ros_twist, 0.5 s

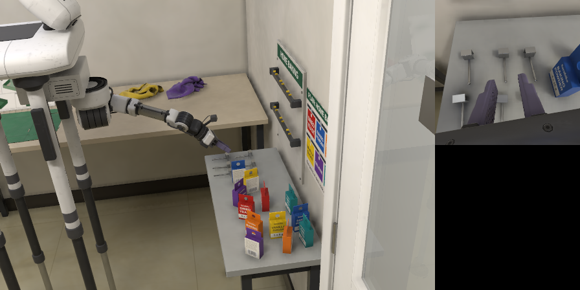R 720 221 104, 75 -5 -66, 7 -98 16, 30. Base. Camera 506 -1520 1093, 9 87 -48, 99 -14 -7

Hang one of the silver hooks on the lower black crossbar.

twist: {linear: {x: -0.049, y: 0.024, z: -0.096}, angular: {x: 0.28, y: -0.12, z: -0.23}}
gripper: {position: 0.030}
cmd_vel: {linear: {x: 0.000, y: 0.000}, angular: {z: 0.000}}
